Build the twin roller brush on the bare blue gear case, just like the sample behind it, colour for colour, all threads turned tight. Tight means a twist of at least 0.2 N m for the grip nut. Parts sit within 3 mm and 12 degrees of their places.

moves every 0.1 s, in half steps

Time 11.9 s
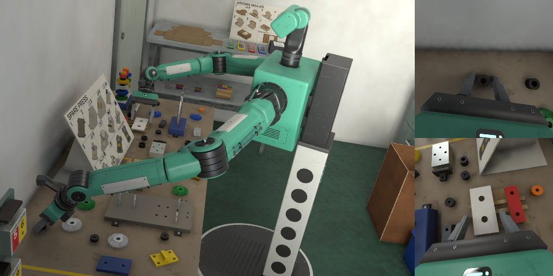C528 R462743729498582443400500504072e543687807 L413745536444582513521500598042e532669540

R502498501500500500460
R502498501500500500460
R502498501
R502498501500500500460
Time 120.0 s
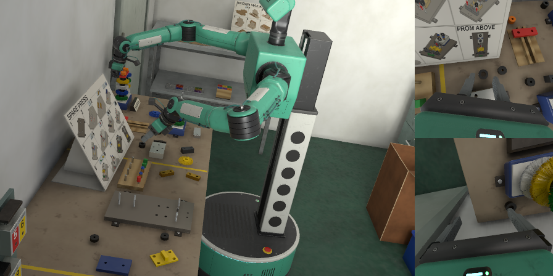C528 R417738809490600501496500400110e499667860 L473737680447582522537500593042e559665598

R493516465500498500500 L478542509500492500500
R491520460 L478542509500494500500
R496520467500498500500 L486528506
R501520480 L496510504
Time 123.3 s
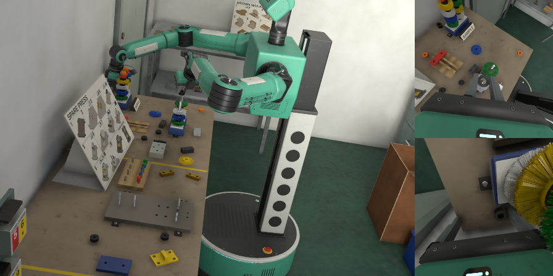C528 R415747801490600501497500400110e496672852 L503699727478582553592500538026e541648609

hold
hold
hold
L503510499
L503522499
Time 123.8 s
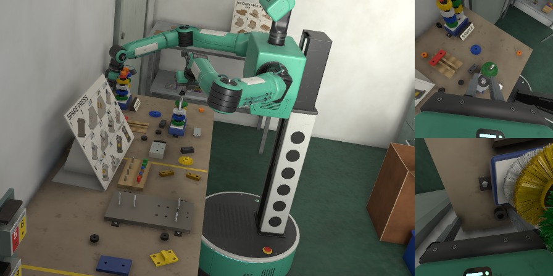C528 R415747801490600501497500400110e496672852 L503700727478582553592500538026e540649609

L501534498
L500542500
L502550501
L502554501e491522504
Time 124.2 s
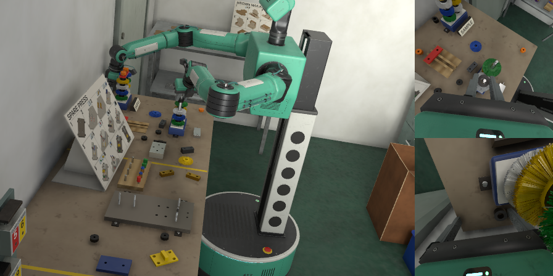C528 R415747801490600501497500400110e496672852 L503709727478582553592500538026e539654609

L503546499
L503532499
L502516501
hold
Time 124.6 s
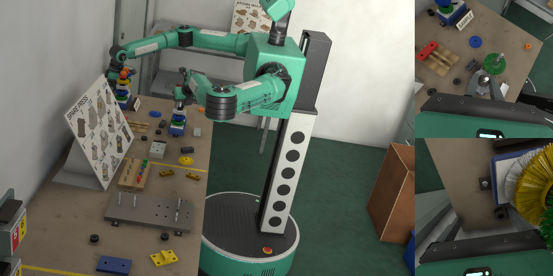C528 R415747801490600501497500400110e496672852 L503717727478582553592500538025e539657609

hold
hold
R503498499500500500460 L503498499500500500540
R503498499500500500460 L503498499500500500540
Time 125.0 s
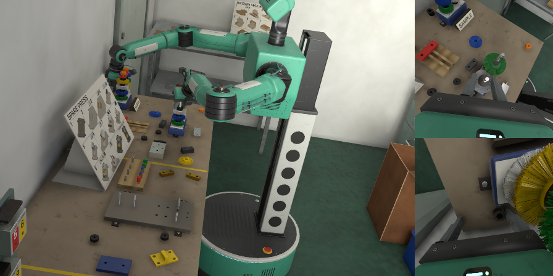C528 R415747800491600501497500400087e496672852 L503717727478582553592500538044e539657609

R502498501500500500460 L502498501500500500540
R502498501500500500460
R502498501500500500460
R502498501500500500463
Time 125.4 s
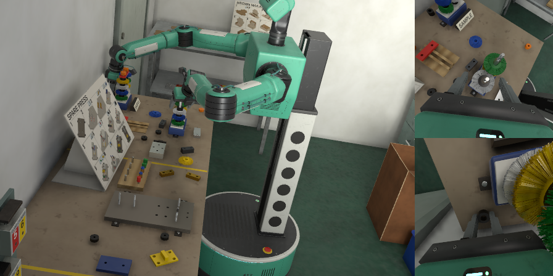C528 R415747800491600501497501400027e496672851 L503716727478582553592500538073e539657609

hold
hold
R504490509 L506492492
R506478523 L513482473
R512464535 L521478450500502500500
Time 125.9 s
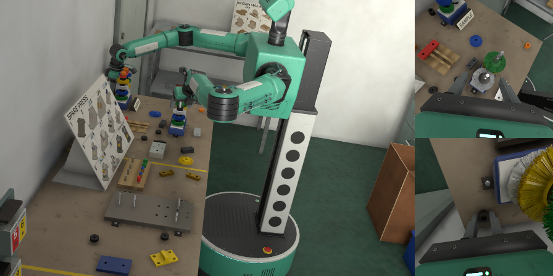C528 R415745803491600501497501400027e496671854 L504715724478582553592500538073e542657607

R520458541 L523486427500506500500
R541456538 L522498411500510500500e607510451
R572458531 L521508403500512500500e616512455
R590458516500504500500 L521514403500512500500
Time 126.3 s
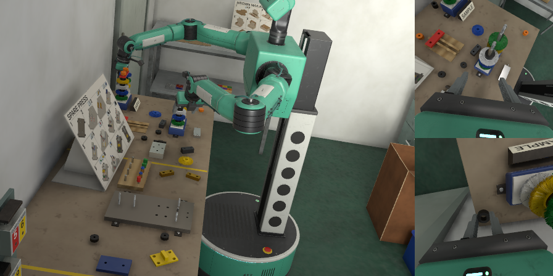C528 R424736810490600501497501400027e502666867 L508714706481582555595500532073e566658596

R595458498498510499500e532474556 L521520408500512500500
R589452475499520497500 L519526409498512499500
R580452452499528497500 L520532407498512499500
R571452437501534498500 L520538411498510499500
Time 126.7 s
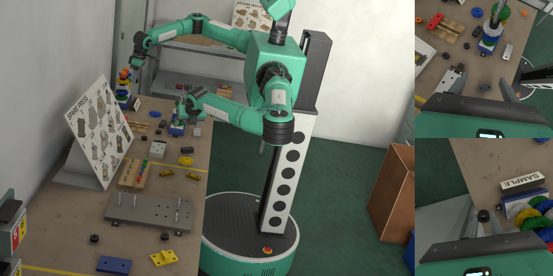C528 R443726806490599502483500401027e508660875 L513720685486582556597500524073e588663592

R568452431501536498500 L519542413499510502500
R568450431500536500500 L518546415499510502500
R569452434498536499500 L519550418498510499500
R567456433499536497500 L517544430498510499500
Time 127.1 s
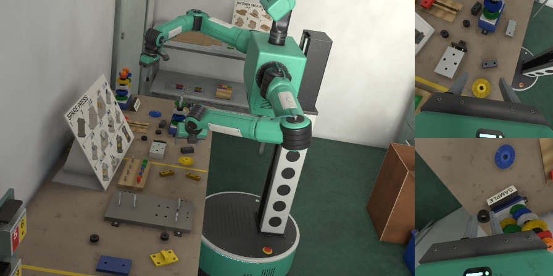C528 R457715790491599504457500410027e505655871 L516730666490582557599500517073e601664592

R567460433499536497500e478470458 L512534448498508499500
R567464433500536500500 L507520468
R571470435500536500500 L504508487
R571474435498536499500 L503500499499500502500
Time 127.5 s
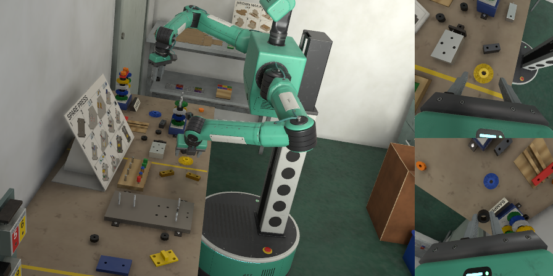C528 R472708775492599507434500425027e501649861 L518736658493582557599500513073e604664592

R569478434498536499500
R567482433501536498500
R567484433500536500500
R569486434500538500500
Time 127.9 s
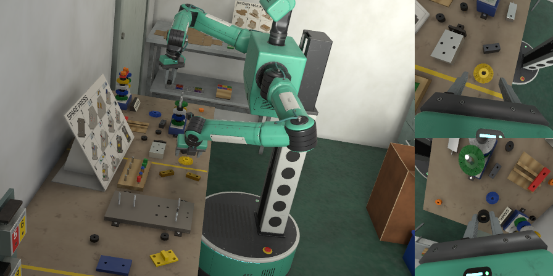C528 R486704760494599509416500446027e496645848 L518736658492582557599500513073e605664592

R570486436500536500500
R562486444498532499500
R547488454498526499500
R529494472500516500500e495486464
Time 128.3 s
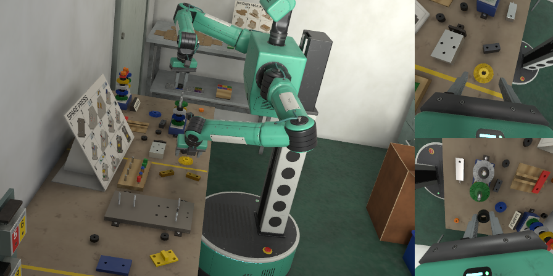C528 R499701747497599509406500467027e493642834 L518736658492582557599500513073e605664592

R514498489
R504498500498502499500
hold
hold
